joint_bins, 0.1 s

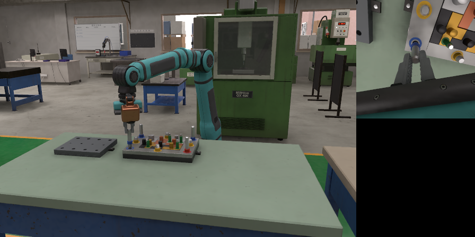R joints 15 9 88 0 83 -52, 733 -177 967, 0 0 -100, -61 80 0, 15. Camera 1772 459 1331, -90 -36 -26, -37 93 -1

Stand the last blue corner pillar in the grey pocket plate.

128 128 129 128 127 128 0
